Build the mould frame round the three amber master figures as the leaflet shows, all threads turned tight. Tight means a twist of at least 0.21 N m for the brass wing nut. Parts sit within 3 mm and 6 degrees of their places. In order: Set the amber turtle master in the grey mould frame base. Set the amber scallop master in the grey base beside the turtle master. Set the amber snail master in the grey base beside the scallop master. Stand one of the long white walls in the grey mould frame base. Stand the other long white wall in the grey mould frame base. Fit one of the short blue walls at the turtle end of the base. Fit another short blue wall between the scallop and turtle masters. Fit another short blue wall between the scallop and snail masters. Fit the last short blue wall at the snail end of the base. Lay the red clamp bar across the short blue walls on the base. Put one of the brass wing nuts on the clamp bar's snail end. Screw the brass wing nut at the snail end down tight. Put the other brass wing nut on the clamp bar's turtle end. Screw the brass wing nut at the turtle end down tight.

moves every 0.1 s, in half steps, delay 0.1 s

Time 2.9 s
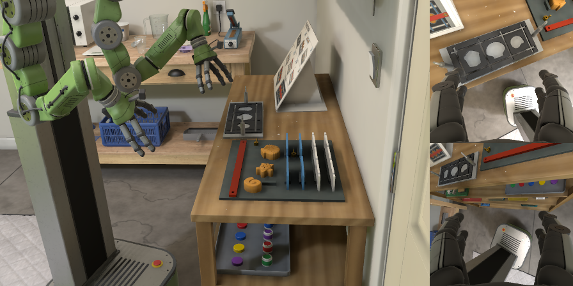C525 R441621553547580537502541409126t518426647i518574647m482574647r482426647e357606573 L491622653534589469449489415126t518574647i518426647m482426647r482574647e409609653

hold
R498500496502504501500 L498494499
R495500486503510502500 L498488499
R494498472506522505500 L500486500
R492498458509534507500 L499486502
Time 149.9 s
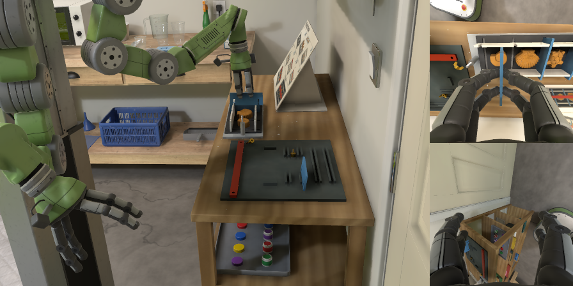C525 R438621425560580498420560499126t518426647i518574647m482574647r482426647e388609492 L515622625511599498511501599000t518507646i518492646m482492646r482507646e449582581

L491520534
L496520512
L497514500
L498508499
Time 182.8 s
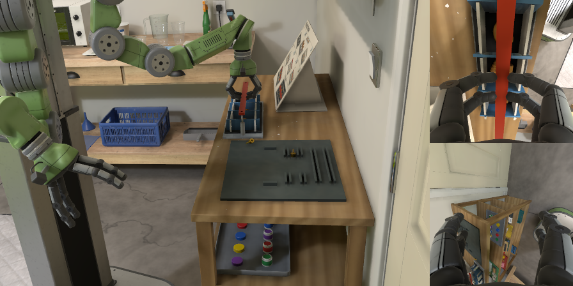C525 R424621462560580498420560499126t518426647i518574647m482574647r482426647e374607530 L515633642500600500400500509015t518516630i518485630m482485630r482516630e444586615

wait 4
L496498499
L496500499
L497502498
L497504498
L497504498
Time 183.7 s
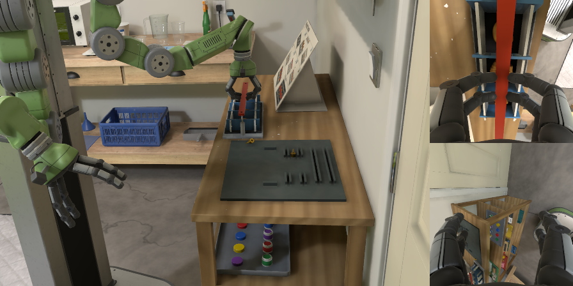C525 R424621462560580498420560499126t518426647i518574647m482574647r482426647e374607530 L515634641500600500400500509015t518516630i518485630m482485630r482516630e444586615

L497502498
L498500499
L499500502
L500500503
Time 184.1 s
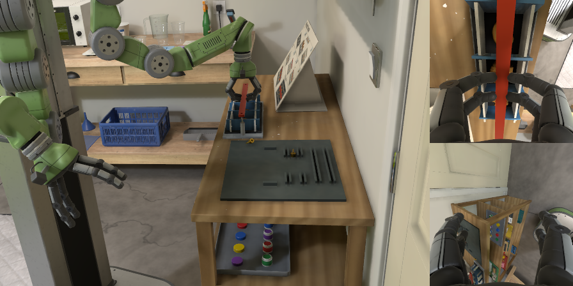C525 R424621462560580498420560499126t518426647i518574647m482574647r482426647e374607530 L515635641500600500400500509015t518516630i518485630m482485630r482516630e444587615

L498500503
L494500501
L494500498
L497500498
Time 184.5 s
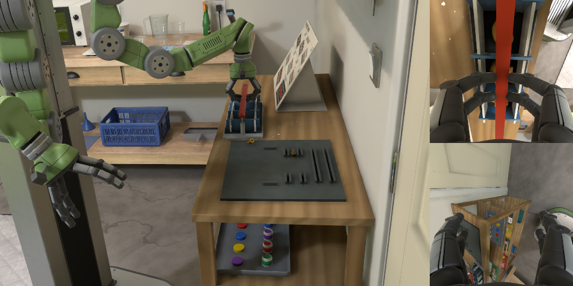C525 R424621462560580498420560499126t518426647i518574647m482574647r482426647e374607530 L515635642500600500400500508015t518516630i518485630m482485630r482516630e444587615

L498502499
L498504499
L498506499
L497508500i500509496m500512494
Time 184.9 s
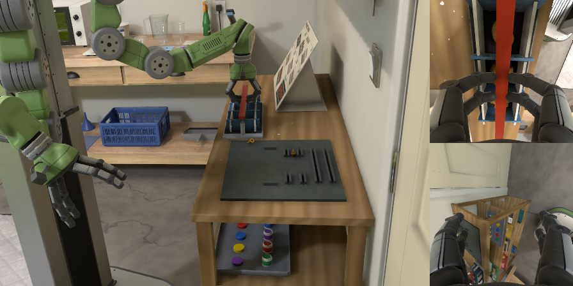C525 R424621462560580498420560499126t518426647i518574647m482574647r482426647e374607530 L515636641500600500400500508015t518516630i518485630m482485630r482516630e444587615

L497508500
L497508500
L498508499
L498508499
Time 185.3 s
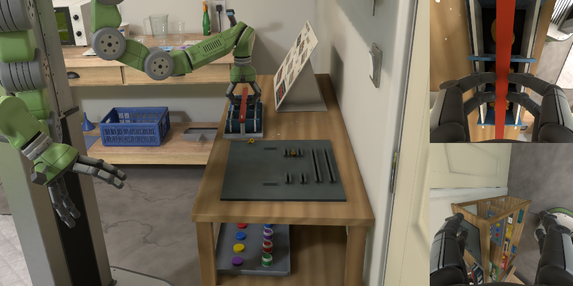C525 R424621462560580498420560499126t518426647i518574647m482574647r482426647e374607530 L515639641500600500400500508015t518516630i518485630m482485630r482516630e443588615

L497506500
L497506500
L497504500
hold
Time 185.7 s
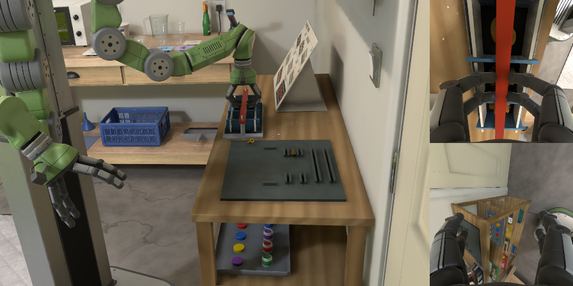C525 R424621462560580498420560499126t518426647i518574647m482574647r482426647e374607530 L515641641500600500400500509015t518516630i518485630m482485630r482516630e443589615

hold
Lt500497498i500505498m500507497r500493497
Lt500499500i500501500m500501500r500499500
Lt500501500i500499500m500499500r500501500
Lt500502500i500498500m500499500r500501500
Lt500502500m500498500r500502500
Lt500503500i500498500m500498500r500502500
Lt500507500i500492500m500491500r500509500
L498496499t500509501i500489500m500490500r500510500
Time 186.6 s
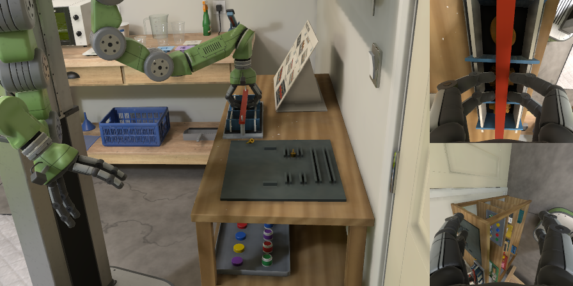C525 R424621462560580498420560499126t518426647i518574647m482574647r482426647e374607530 L515641641500600500400500509022t518520630i518482630m482482630r482519630e443589615

L498484499i500491500r500508500
L497470500
Re500502500 L497446500e504472501
Re500504500 L500430490500500497500e506464499
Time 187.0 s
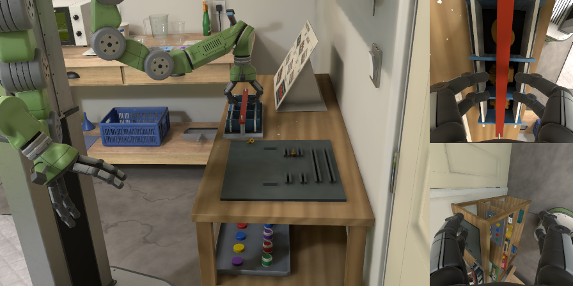C525 R424621462560580498420560499126t518426647i518574647m482574647r482426647e374607530 L515636641500600500400500508040t518528631i518473630m482473630r482528631e444588615

L516444454502510491500
L531468418503522482500
L538486405507536475500
L537494407508548473500
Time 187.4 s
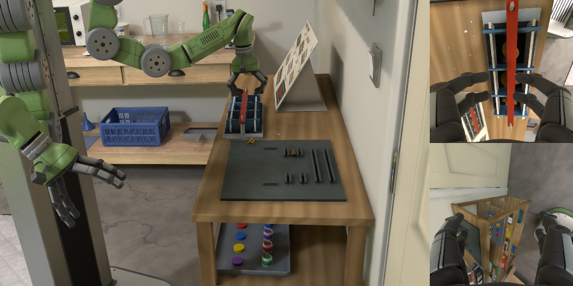C525 R424621462560580498420560499126t518426647i518574647m482574647r482426647e374608530 L520626629510599502402509520040t518528631i518472630m482472630r482528631e443585612

L534496410509554479500
L535498413509558485500
L537498413509558492500
L539498411508558496500
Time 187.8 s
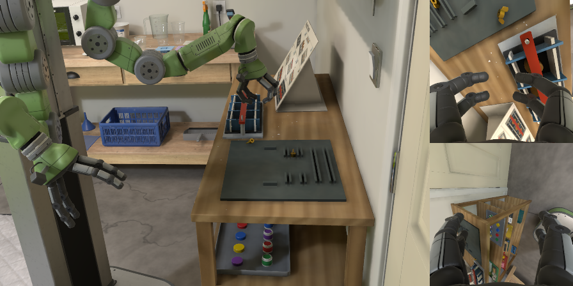C525 R424621462560580498420560499126t518426647i518574647m482574647r482426647e374608530 L529626609524597502421519559040t518528631i518472630m482472630r482528631e440589606

L539498411507558498500
L537500413508560499500
L537502413508560499500
L536504411506558495500
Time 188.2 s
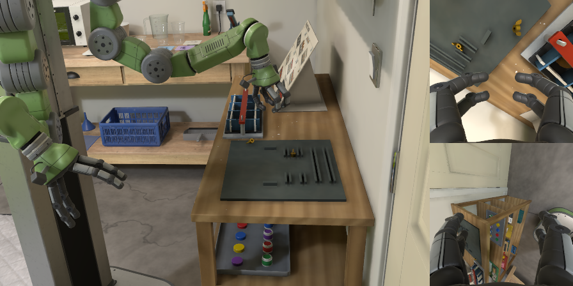C525 R424621462560580498420560499126t518426647i518574647m482574647r482426647e374608530 L538626590525597497455514588040t518528631i518472630m482472630r482528631e447586601

L535508413506558489500
L535512416506556482500
L531518420504548478500
L528526428503536477500
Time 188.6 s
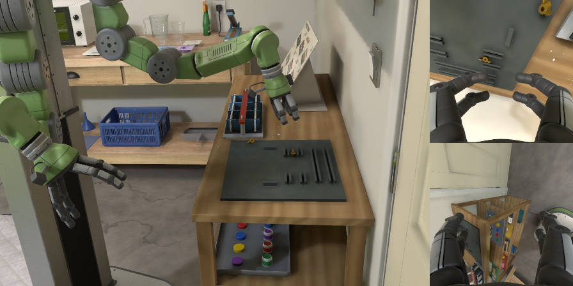C525 R424621462560580498420560499126t518426647i518574647m482574647r482426647e374608530 L546628570531595491497510599040t518528631i518472630m482472630r482528631e453585595

L523534444500524480500
L515538461498514486500
L508534481
L502528497
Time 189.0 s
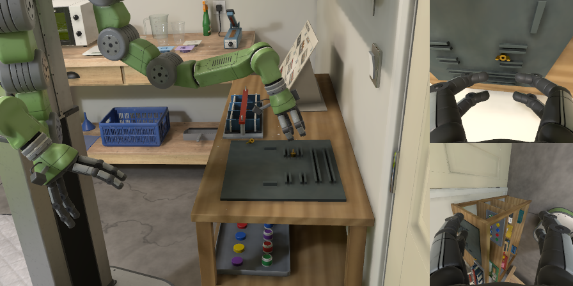C525 R424621462560580498420560499126t518426647i518574647m482574647r482426647e374608530 L551636558540591486514509599040t518528631i518472630m482472630r482528631e453588592

L499518502
L499508502
L499504502
hold
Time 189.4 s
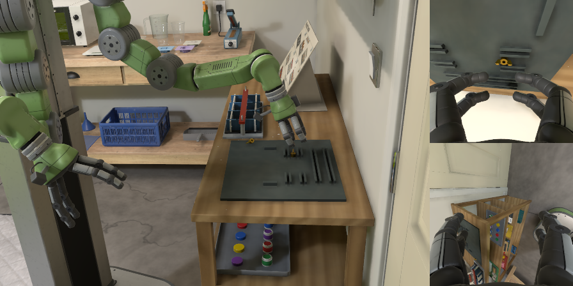C525 R424621462560580498420560499126t518426647i518574647m482574647r482426647e374608530 L551639558540591486514509599040t518528631i518472630m482472630r482528631e453589592

L499500502
L499500502
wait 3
L497498500
hold
hold
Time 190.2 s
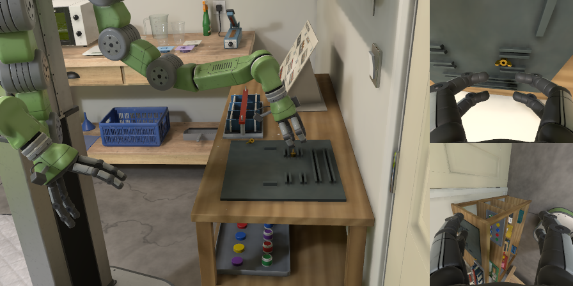C525 R424621462560580498420560499126t518426647i518574647m482574647r482426647e374608530 L551640558540591486514509599040t518528631i518472630m482472630r482528631e453590592

L499510502504500505500
L500520500507500513500
L503526500513498525500
L504530498517498533500
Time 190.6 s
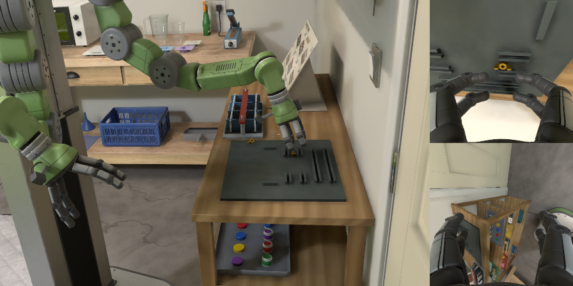C525 R424621462560580498420560499126t518426647i518574647m482574647r482426647e374608530 L551643558533594490513506599040t518528631i518472630m482472630r482528631e456588591

L503526500513498525500
L500522500507498513500
L496516502504500505500
L496506502
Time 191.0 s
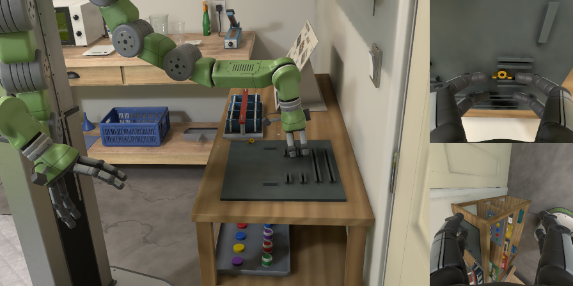C525 R425622462560580498420560499126t518426647i518574647m482574647r482426647e374608530 L552649558518598498511500599040t518528631i518472630m482472630r482528631e467581586

L496502502
hold
hold
hold
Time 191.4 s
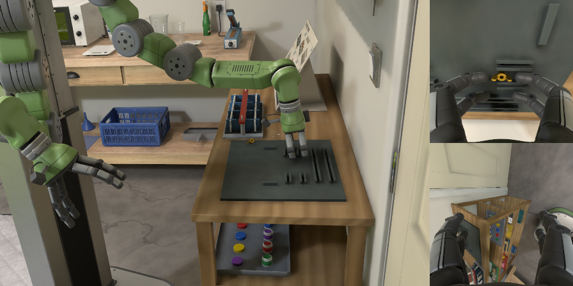C525 R424621462560580498420560499126t518426647i518574647m482574647r482426647e374608530 L551650558518598498512499599040t518528631i518472630m482472630r482528631e468581586

hold
L499498502
hold
L499498502
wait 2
Lt500493499i500505500m500505500r500495500
hold
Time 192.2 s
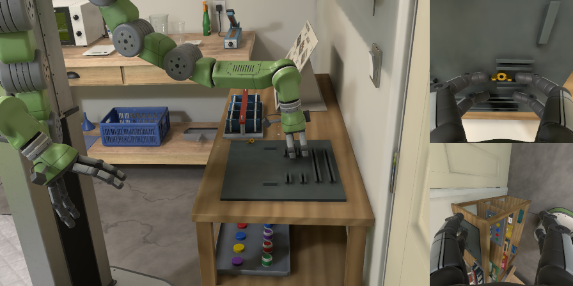C525 R424621462560580498420560499126t518426647i518574647m482574647r482426647e374608530 L551650558518598498512499599040t518528631i518472630m482472630r482528631e468581586

Lt500495500m500505500r500495500
Lt500498500i500505500m500505500r500495500
Lt500504500i500500501m500505500r500495500
L499498502i500499500m500505500r500495500
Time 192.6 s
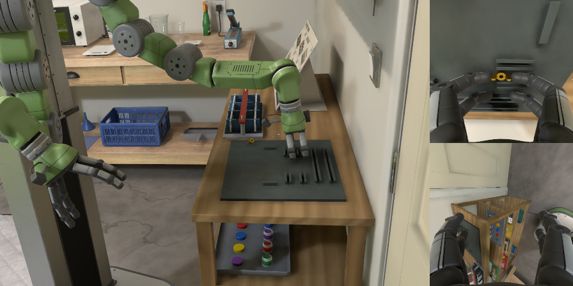C525 R424621462560580498420560499126t518426647i518574647m482574647r482426647e374608530 L551650558518598498512499599030t518522631i518477631m482478630r482522630e468581586

Li500499500m500505500r500495500
Lm500505500r500495500
Lm500505500r500495500
Lm500505500r500495500
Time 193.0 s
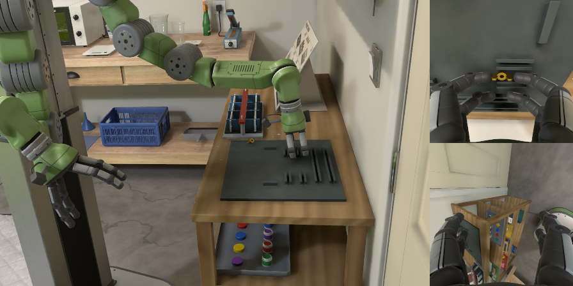C525 R424621462560580498420560499126t518426647i518574647m482574647r482426647e374608530 L551650558518598498512499599034t518526630i518476631m482484630r482517630e468581586

Lm500505500r500495500
Lm500505500r500495500
Lm500505500r500495500
Lm500505500r500495500
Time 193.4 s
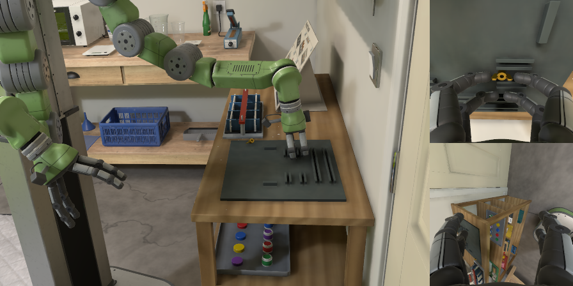C525 R424621462560580498420560499126t518426647i518574647m482574647r482426647e374608530 L551650558518598498512499599034t518526630i518476631m482489631r482511631e468581586

Lm500505500r500495500
Lt500494500i500503499m500502499r500498499
Lt500490498i500508497m500505496r500495496
Lt500491500i500505500m500503500r500497500
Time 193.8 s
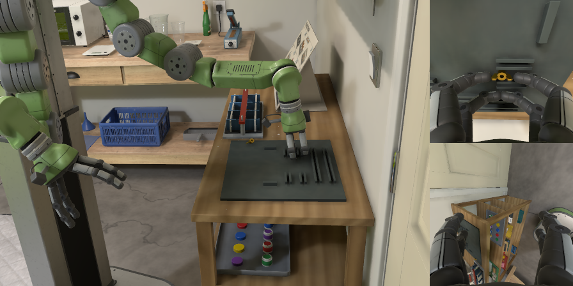C525 R424621462560580498420560499126t518426647i518574647m482574647r482426647e374608530 L551650558518598498512499599033t518525630i518477631m482493631r482507631e468581586

Lt500497499i500502499m500502499r500498499
Lt500496498i500506497m500506497r500494497
Lt500493497i500511495m500510494r500490494
Lt500492497i500512495m500510494r500490494
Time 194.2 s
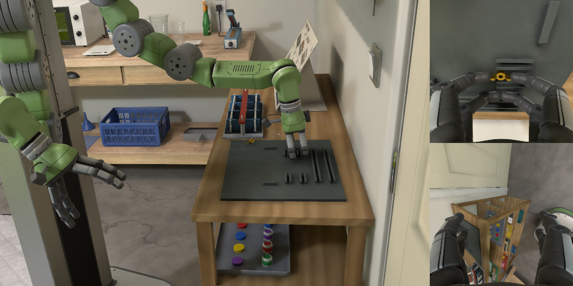C525 R424621462560580498420560499126t518426647i518574647m482574647r482426647e374608530 L551650558518598498512499599027t518520630i518477631m482494631r482506631e468581586

Lt500492497i500513495m500511494r500489494
Lt500492497
hold
Lt500493497m500512493r500488493
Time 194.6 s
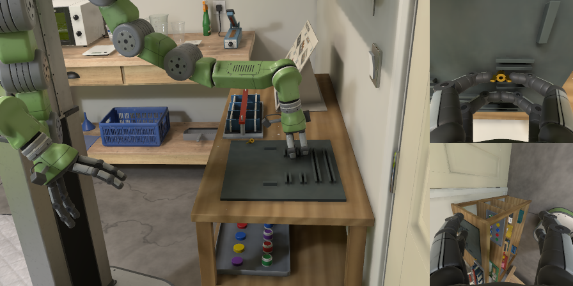C525 R424621462560580498420560499126t518426647i518574647m482574647r482426647e374608530 L551650558518598498512499599021t518518630i518481629m482494630r482506630e468581586

Lt500496499i500504499
Lt500499500i500500501m500509495r500491495
Lt500507502i500492503m500497498r500503498
Lt500515503i500484504m500483500r500517500
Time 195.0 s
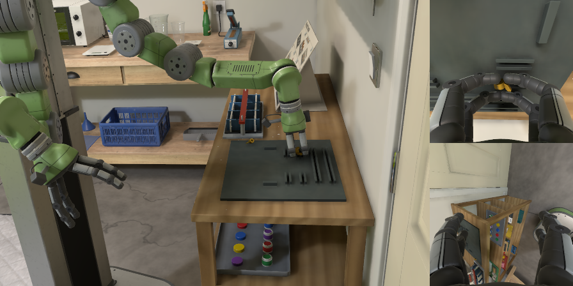C525 R424621462560580498420560499126t518426647i518574647m482574647r482426647e374608530 L551650558518598498512499599003t518510627i518491626m482494631r482506631e468581586

Lt500517504i500483504m500480500r500520500
Lm500481501r500519501
hold
hold
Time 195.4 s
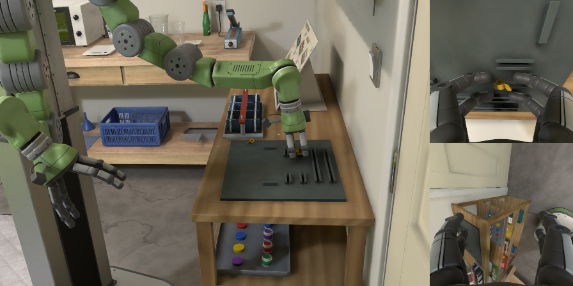C525 R424621462560580498420560499126t518426647i518574647m482574647r482426647e374608530 L551650558518598498512499599036t518527631i518475630m482477630r482523630e468581586

hold
L497488500t500499499i500499500
L497478500500502500500
L499468502500512500500
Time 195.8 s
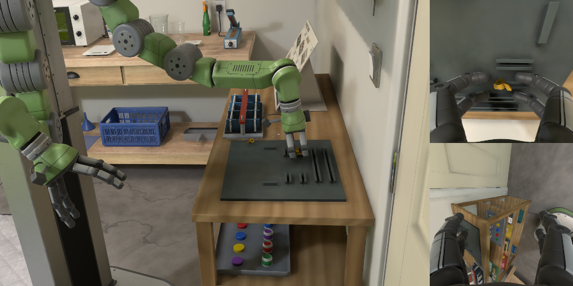C525 R424621462560580498420560499126t518426647i518574647m482574647r482426647e374608530 L551649558518598498512500599040t518529632i518473630m482472631r482528631e468581586

L497464500500526503500
L497466498504550505500
L498476493504570505500
L496486489504580505500
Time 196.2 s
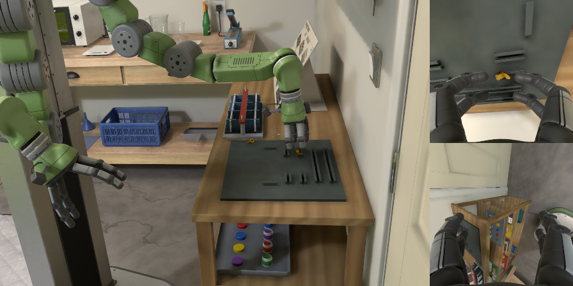C525 R424621462560580498420560499126t518426647i518574647m482574647r482426647e374608530 L551642558515599496533499595040t518528631i518472630m482472631r482528631e469578586

L494494485502582504500
L494504485500582503500
L496514489499578502500
L496518495497566500500
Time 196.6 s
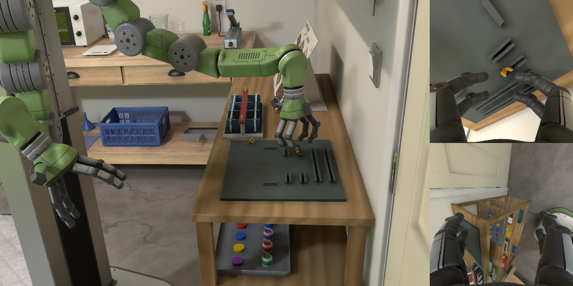C525 R424621462560580498420560499126t518426647i518574647m482574647r482426647e374608530 L550642555508599490581500558040t518528631i518472630m482472631r482528631e472574585

L497520498497550500500
L499520502498528499500
L498520503
L497514500
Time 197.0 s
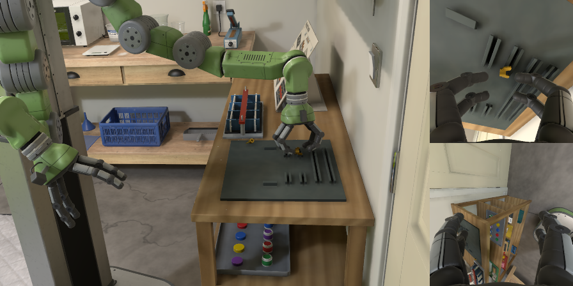C525 R424621462560580498420560499126t518426647i518574647m482574647r482426647e374608530 L550646554503599487597500524040t518528631i518472630m482472631r482528631e475572585

L497508500
hold
L499502502
hold
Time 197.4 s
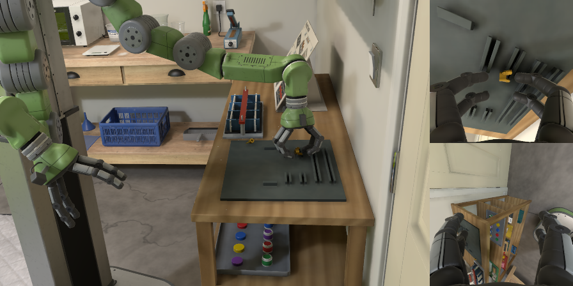C525 R424621462560580498420560499126t518426647i518574647m482574647r482426647e374608530 L550649554503599487597500524040t518528631i518472630m482472631r482528631e475573585

L497500500
hold
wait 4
L500498503t500495500i500505500m500505500r500495500
hold
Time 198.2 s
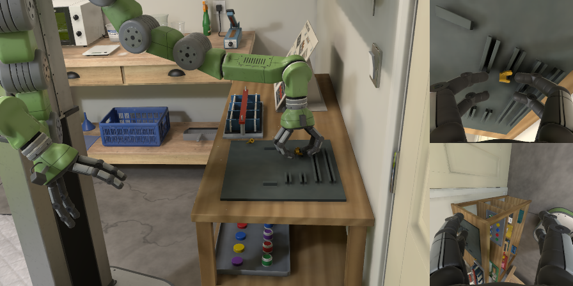C525 R424621462560580498420560499126t518426647i518574647m482574647r482426647e374608530 L550649554503599487597500524040t518528631i518472630m482472631r482528631e475573585

Li500505500m500505500r500495500
L499498502t500498500i500505500m500505500r500495500
Lt500498500i500505500m500505500r500495500
Lt500498500i500505500m500505500r500495500
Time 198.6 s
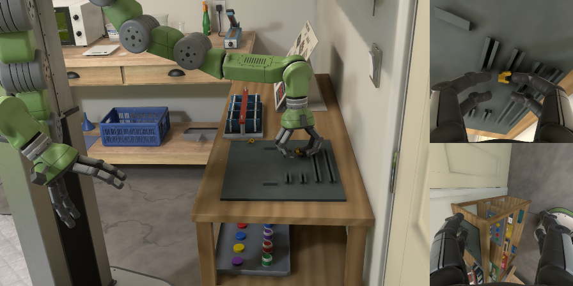C525 R424621462560580498420560499126t518426647i518574647m482574647r482426647e374608530 L550649554503599487597500524030t518523631i518477630m482477631r482523631e476573585

Lt500497500i500505500m500505500r500495500
Lt500497500i500505500m500505500r500495500
Lt500496500i500505500m500505500r500495500
Lt500496500i500505500m500505500r500495500
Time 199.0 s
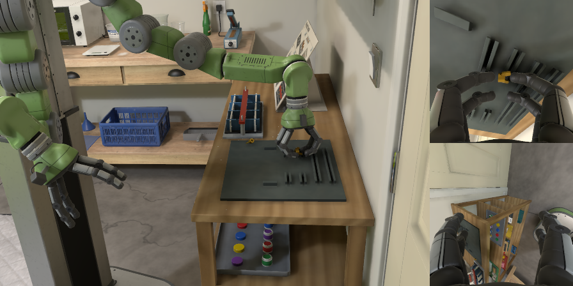C525 R424621462560580498420560499126t518426647i518574647m482574647r482426647e374608530 L550649554503599487597500524021t518520631i518483630m482483631r482517631e476573585

Lt500496500i500505500m500505500r500495500
Lt500496500i500505500m500505500r500495500
Lt500496500i500505500m500505500r500495500
Lt500495500i500505500m500505500r500495500
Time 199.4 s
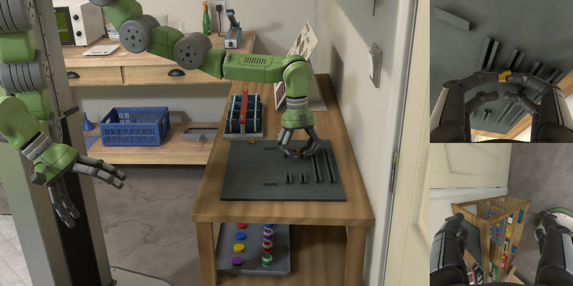C525 R424621462560580498420560499126t518426647i518574647m482574647r482426647e374608530 L550649554503599487597500524010t518515631i518489631m482489631r482511631e476573585

Lt500500499i500500499m500505500r500495500
Lt500499499i500502499m500501499r500499499
L497492500t500497497i500506496m500503497r500497497
L496482499t500495497i500508496m500505496r500495496
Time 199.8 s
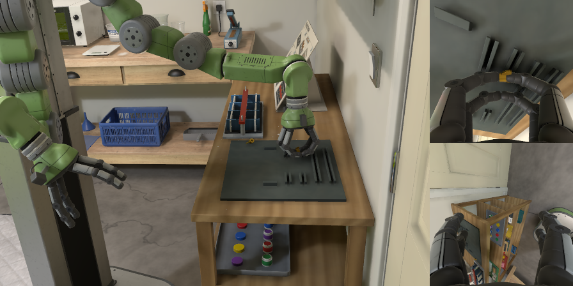C525 R424621462560580498420560499126t518426647i518574647m482574647r482426647e374608530 L550649554503599487597500524008t518514631i518490631m482493631r482507631e476573585

L486480495498488496500t500496498
L472482491495472494500t500496498i500506497
L463488489493452489500m500504498
L461492488491438485500r500496498
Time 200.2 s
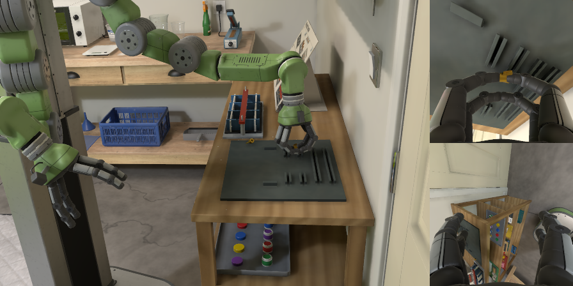C525 R424622462560580498420560499126t518426647i518574647m482574647r482426647e374608530 L548646553507599485594498533005t518513630i518492630m482494629r482506629e470576586

L459498488487432485500e418548515
L459500488481432485500t500496499e418544517
L465506490480440487500e428538518
L471514495481450488500
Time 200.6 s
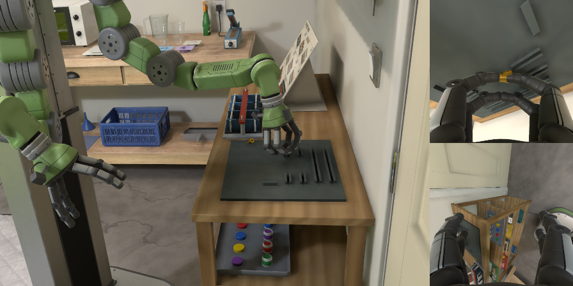C525 R424621462560580498420560499126t518426647i518574647m482574647r482426647e374607530 L540644550526595484567495574005t518513630i518492630m482494629r482506629e452587589

L480518497486464492500
L488520499491478495500
L494516501
L496512502498498499500
